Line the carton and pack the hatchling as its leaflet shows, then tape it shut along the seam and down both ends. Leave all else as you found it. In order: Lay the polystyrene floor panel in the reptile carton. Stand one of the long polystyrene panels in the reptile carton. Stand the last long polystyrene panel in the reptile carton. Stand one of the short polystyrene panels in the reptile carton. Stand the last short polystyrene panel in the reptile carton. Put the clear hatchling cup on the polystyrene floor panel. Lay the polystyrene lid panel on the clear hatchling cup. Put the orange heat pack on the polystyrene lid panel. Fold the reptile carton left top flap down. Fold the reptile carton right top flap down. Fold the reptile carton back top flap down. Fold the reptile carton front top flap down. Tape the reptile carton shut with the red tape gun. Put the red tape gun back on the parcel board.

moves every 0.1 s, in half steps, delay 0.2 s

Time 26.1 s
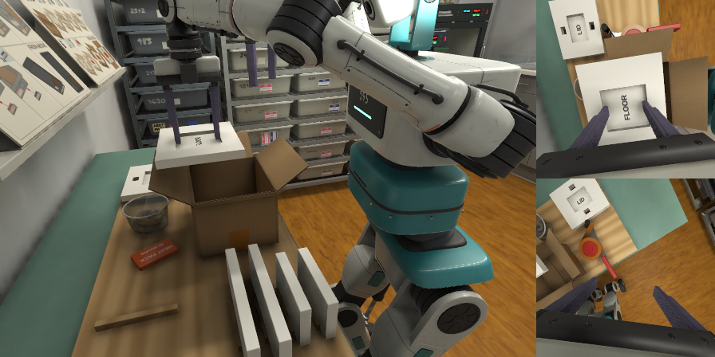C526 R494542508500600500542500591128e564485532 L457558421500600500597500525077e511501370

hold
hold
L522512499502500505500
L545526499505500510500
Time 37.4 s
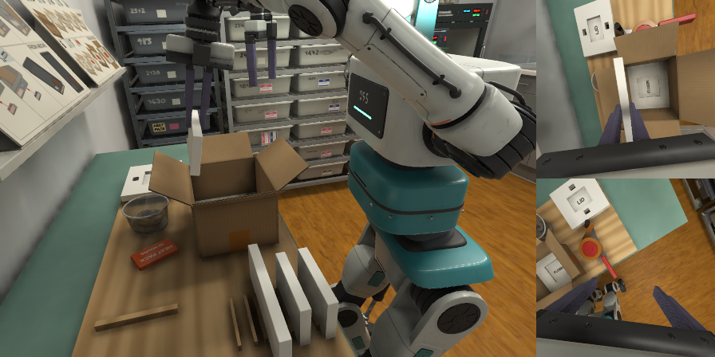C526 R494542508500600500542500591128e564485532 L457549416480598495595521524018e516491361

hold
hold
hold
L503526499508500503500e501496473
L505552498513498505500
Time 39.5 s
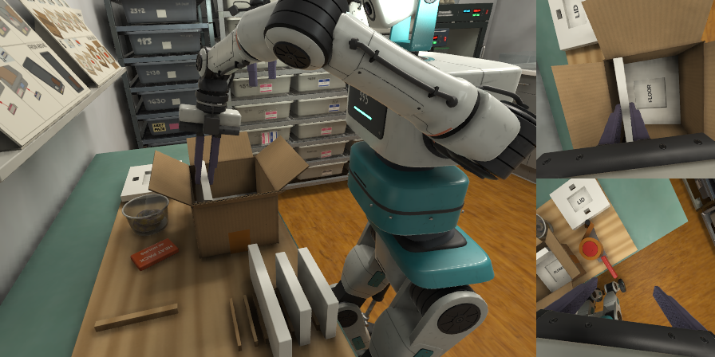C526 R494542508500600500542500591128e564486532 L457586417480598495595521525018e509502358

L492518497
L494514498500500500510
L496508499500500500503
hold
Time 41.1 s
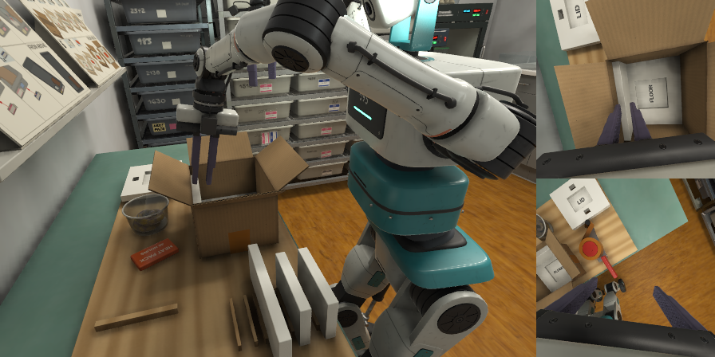C526 R494542508500600500542500591128e564485532 L457579416481598495595520525021e511499357

L540452433501502492500e529466434
L547478419501500492500e530478417
L550494411503500492500e533488410
L550500409501500492500
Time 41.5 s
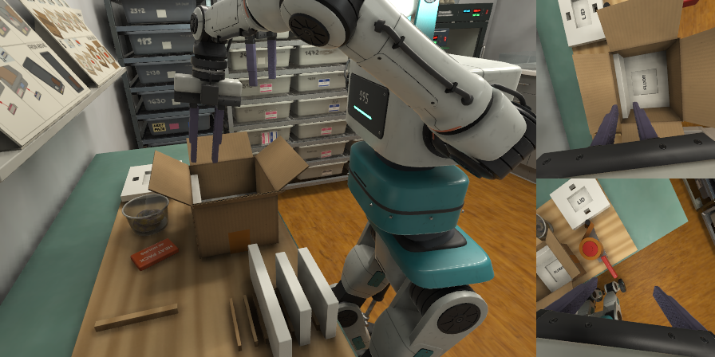C526 R494542508500600500542500591128e564485532 L464565404485599496596515525034e517492342

L550502409501500492500
L550502409501500492500
L550502409501500492500
L550502409501500492500e552512423
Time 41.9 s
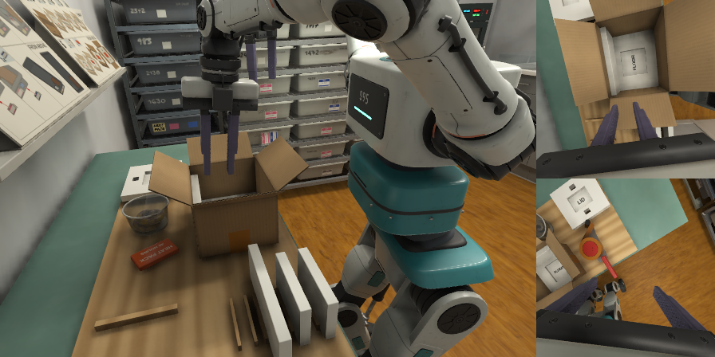C526 R494542508500600500542500591128e564486532 L475565385490599498596511525034e526492322

L550508409501500492500e555516426
L551516412501500492500
L547534419501500492500
L540550427498498493500
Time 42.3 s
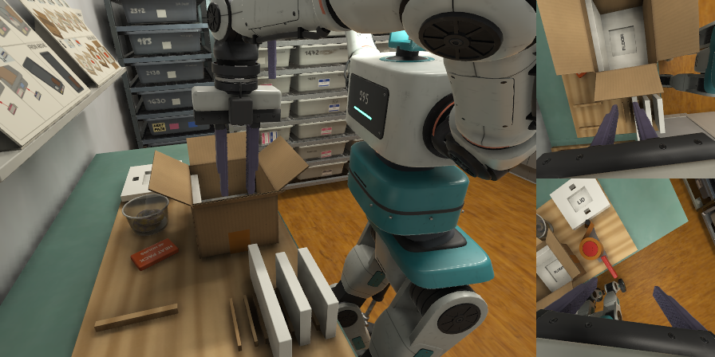C526 R494542508500600500542500591128e564485532 L486566365495600500597505525034e538496305

L532552443498500493500
L524546460500500494500
L512528479
hold
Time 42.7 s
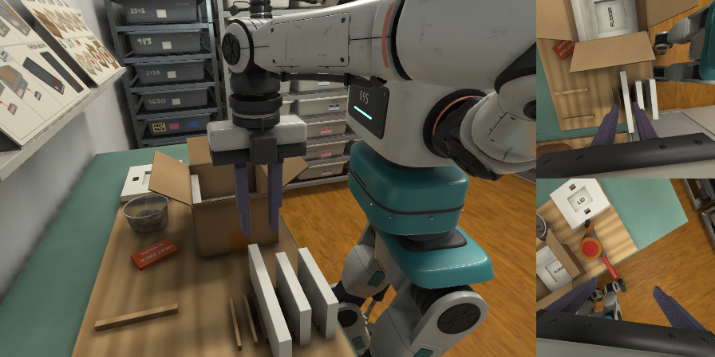C526 R494542508500600500542500591128e564485532 L494576351499600500597501525034e545505294

L500500500
hold
hold
L499522497
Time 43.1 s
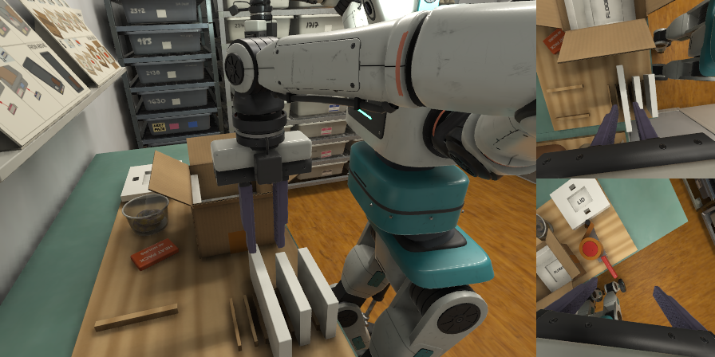C526 R494542508500600500542500591128e564485532 L495578349500600500597500525034e546506294

L498546495e495510496
L498562493e493516496
L498566493e491530490
L499562496e487540489
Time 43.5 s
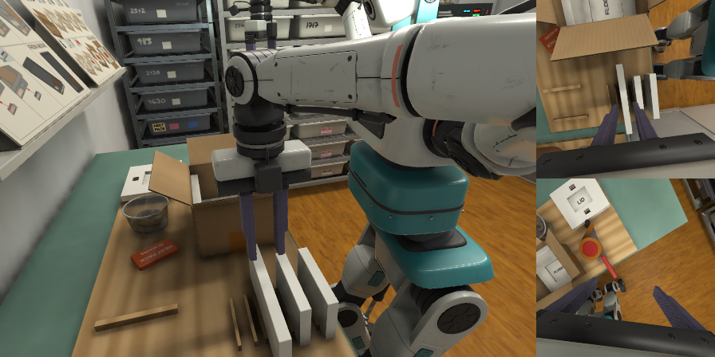C526 R494542508500600500542500591128e564485532 L495585348500600500597500525034e544508293

L499552497
L500540500
L500528500
L500514500
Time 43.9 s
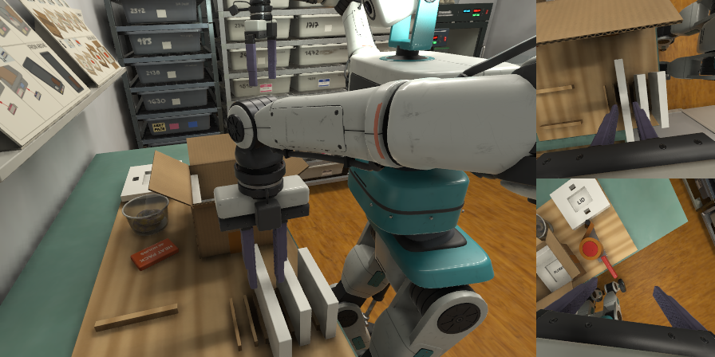C526 R494542508500600500542500591128e564485532 L494597347500600500597500525034e542515292

L500504500
hold
L500500500500500500479
hold
hold
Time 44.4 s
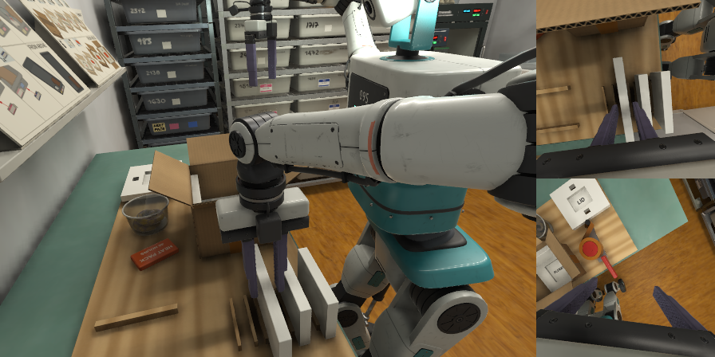C526 R494542508500600500542500591128e564485532 L494600348500600500597500525034e542515292

hold
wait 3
L500498500500500500494
hold
L500500500
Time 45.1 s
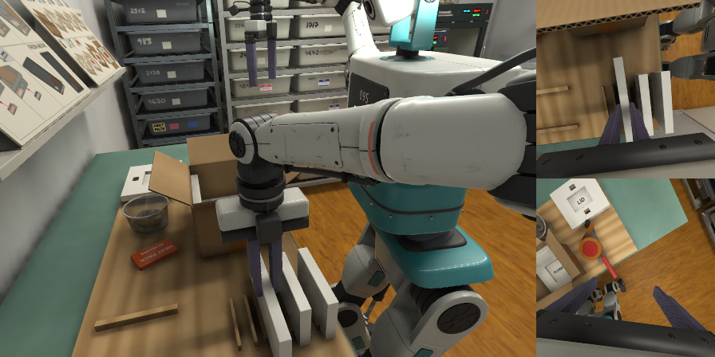C526 R494542508500600500542500591128e564485532 L494600348500600500597500525018e542515292

hold
L500496500
L500472500
L500444500
L501422498
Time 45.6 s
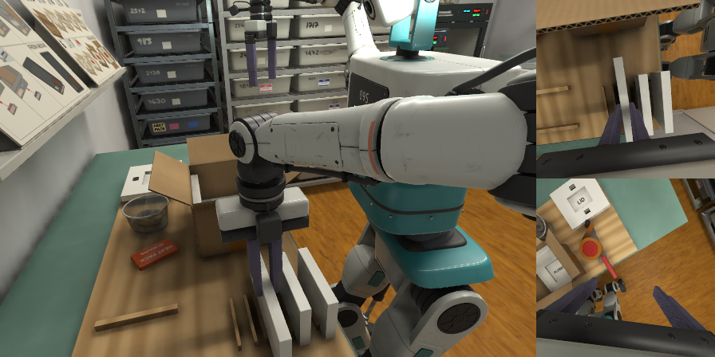C526 R494542508500600500542500591128e564485532 L494599348500600500597500525018e542515292

L501410496e518470504
L503404492e519466506
L503400492e516468508
L501398490e514470509
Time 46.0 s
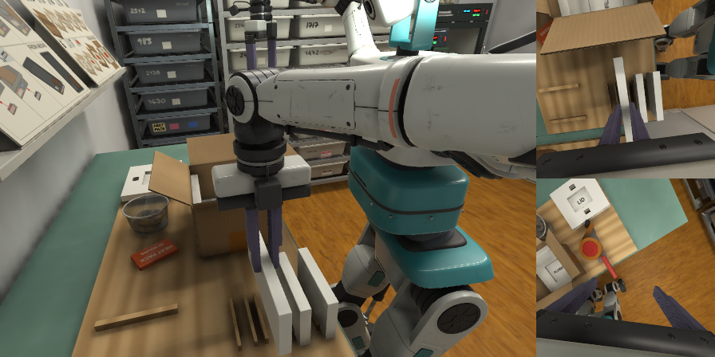C526 R494542508500600500542500591128e564485532 L495581347500600500597500525018e547509292

L501398492e510466514
L501400504
L499408523499500497500
L496438556500500494500
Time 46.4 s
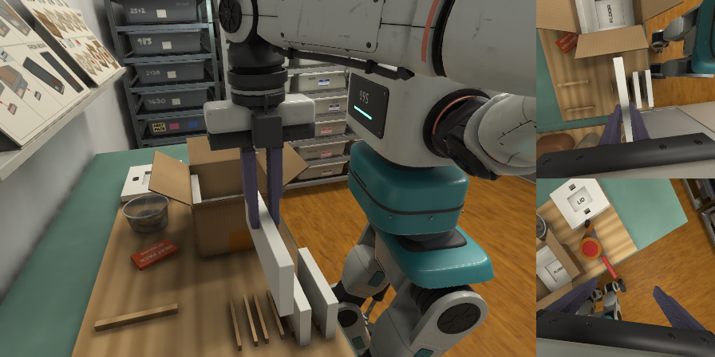C526 R494542508500600500542500591128e564485532 L495559345500600501597500525018e549502295

L490468585503500492500e456456559
L486490601503500492500e450460565
L488500604502500494500e448470567
L488506604502500494500e449478569
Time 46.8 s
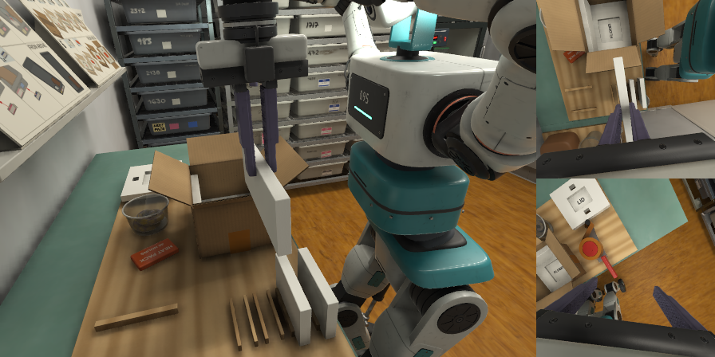C526 R494542508500600500542500591128e564485532 L494547359505600501597495525018e540492307

L488506604504500493500e451484574
L488504604504500493500e453488577
L488504604504500493500e454492579
L488504604504500493500
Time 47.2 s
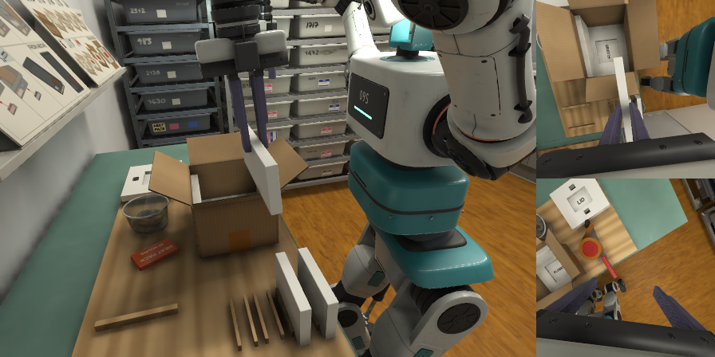C526 R494542508500600500542500591128e564485532 L491548382510599502596489525018e529488324

L488506604502500494500
L488504604502500494500
L488504602504500495500
L489504594504498495500
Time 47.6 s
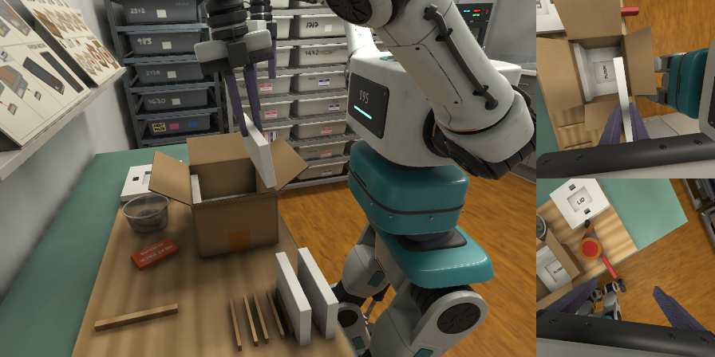C526 R494542508500600500542500591128e564485532 L489548405516599503596484525018e519489344

L492504580504498495500e486512578
L495502547
hold
hold
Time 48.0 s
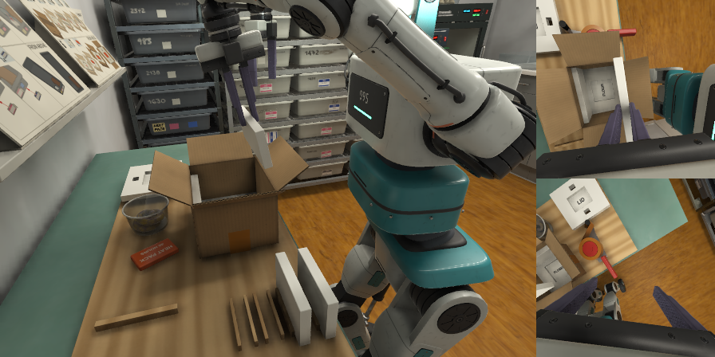C526 R494542508500600500542500591128e564485532 L487549424521598505594479525018e516492360

hold
hold
hold
L499526496506502502500
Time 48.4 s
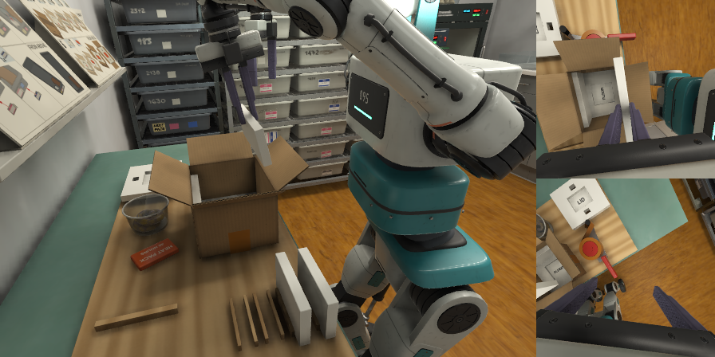C526 R494542508500600500542500591128e564485532 L486549424520598506595479525018e516491359

L498552493512502502500
L498560493510500501500
L499554497
L500544500
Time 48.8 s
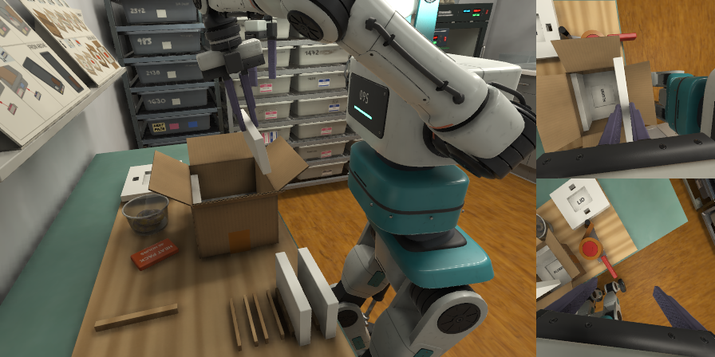C526 R494542508500600500542500591128e564485532 L486556423519598511595479523018e514494352

L501534498
L500522494
L500514494498500499500
L500518500492500497500
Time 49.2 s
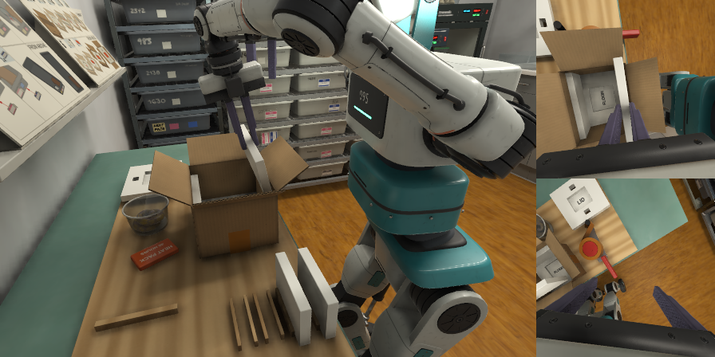C526 R494542508500600500542500591128e564485532 L486565423519598511595479523018e512497351

L500530506486500497500
L498542506
L499552502
L500558500e491516501
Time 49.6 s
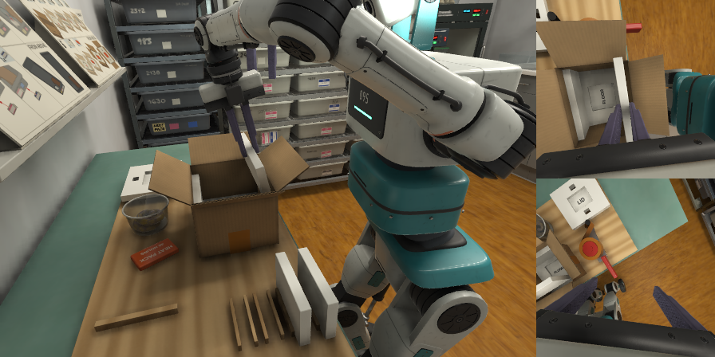C526 R494542508500600500542500591128e564485532 L486571423520598505595479524018e511499356

L502560501
L501560503
L502556501
L504540501
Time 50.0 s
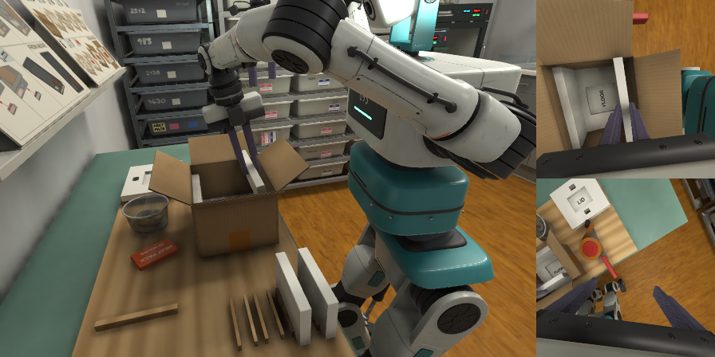C526 R494542508500600500542500591128e564485532 L486583423520598505595479525018e508504356

L508526503
L508518503
L506514500500500500510
L504508499500500500503
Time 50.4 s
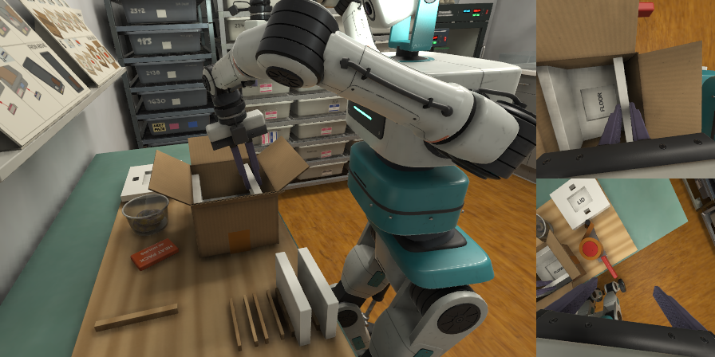C526 R494542508500600500542500591128e564485532 L487592424520598505595479524018e507506356

hold
hold
hold
hold
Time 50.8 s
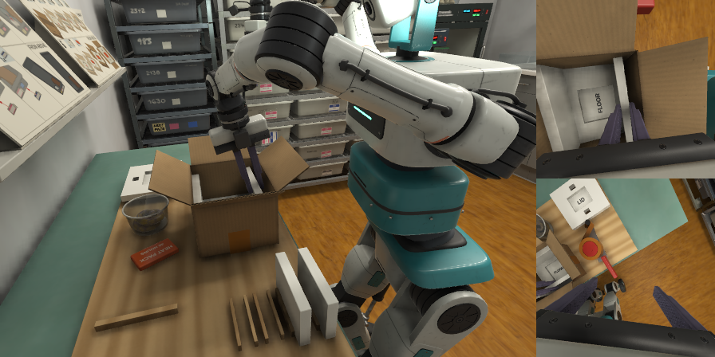C526 R494542508500600500542500591128e564485532 L488593424520598505595479525021e507506356

hold
L499488502
L501474503
L500462500
L495452496500500500513
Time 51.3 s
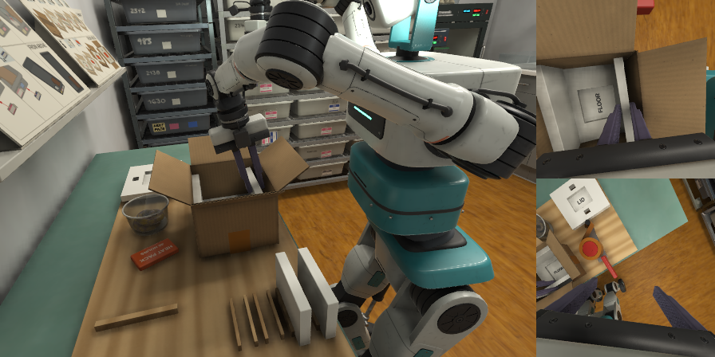C526 R494542508500600500542500591128e564485532 L488591424520598505595479525021e507505356

L494432494
L496418488499500502500e523460495
L502416469498500506500
L512426447497500508500
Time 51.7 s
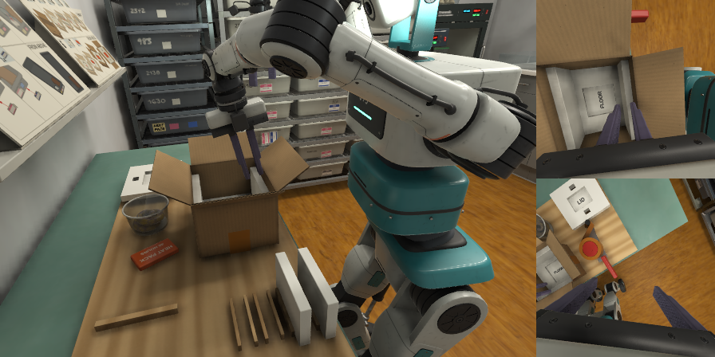C526 R494542508500600500542500591128e564485532 L487579423520598505595480525034e511499354

L522454425498500506500
L525478409496500505500
L526492401496500505500
L528498400498500506500e544490409
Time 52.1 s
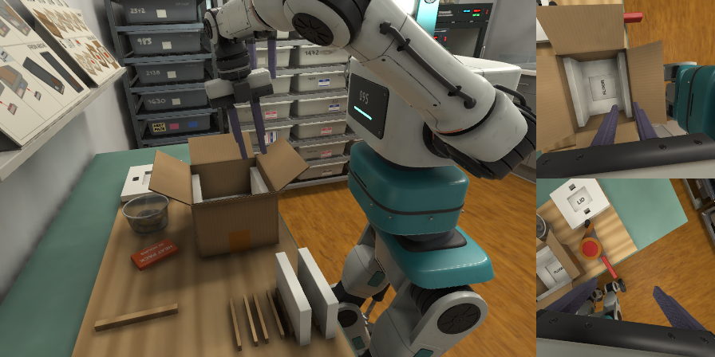C526 R494542508500600500542500591128e564486532 L490565410514599504596485525034e518492339

L528502400498500506500e550494411
L528502400497500503500e552504416
L526502399497500503500e556512418
L526502401496502505500e560518419
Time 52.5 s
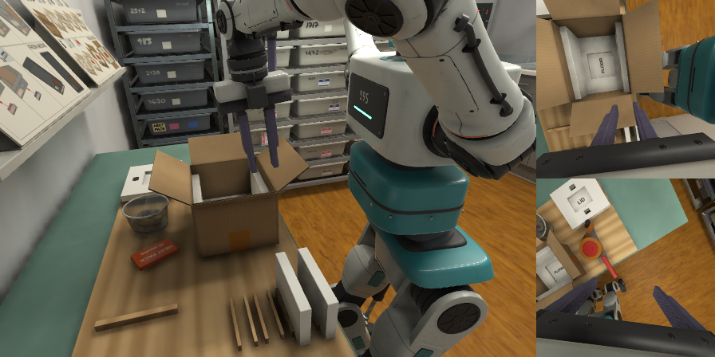C526 R494542508500600500542500591128e564485532 L496565388509600503596491525034e529491319

L526506399496502505500e561524421
L527514402496500505500
L525532409496500505500
L522548419496500505500
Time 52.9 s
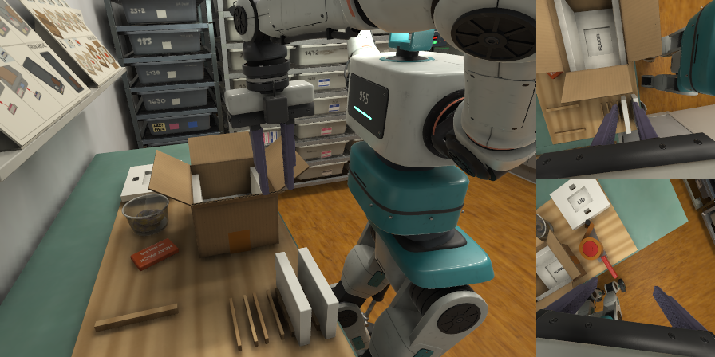C526 R494542508500600500542500591128e564485532 L502566366505600502597495524034e543497301

L516552436496500505500
L512546453
L506528477
hold
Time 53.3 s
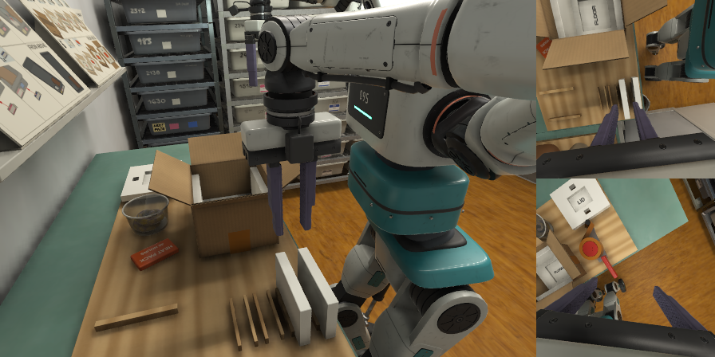C526 R494542508500600500542500591128e564485532 L506575350500600500597499524034e552508290

L500500500
hold
hold
L497524503e496500501
